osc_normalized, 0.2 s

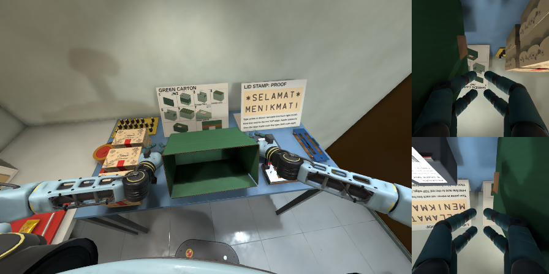R 565 -173 185, 86 29 -42, -30 95 3, 11, tips 18 -14 131, 19 13 131, -19 13 131, -19 -13 131. L 463 250 185, 90 13 -43, -16 99 -3, 12, tips 19 14 131, 19 -14 131, -19 -12 131, -19 14 131. Base. Head 6 49. Camera 131 8 669, 65 6 -75, 10 -100 0

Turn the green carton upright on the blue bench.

[-0.003, 0.002, -0.028, -0.064, 0.289, -0.010, 0.71, 0.000, 0.000, 0.000, 0.000, 0.000, 0.000, 0.000, 0.000, 0.000, 0.000, 0.000, 0.000, -0.001, 0.000, -0.021, -0.073, 0.283, -0.003, 0.74, 0.000, 0.000, 0.000, 0.000, 0.000, 0.000, 0.000, -0.012, 0.002, 0.000, 0.000, 0.000, 0.000, 0.000, 0.000, 0.000, 0.000]
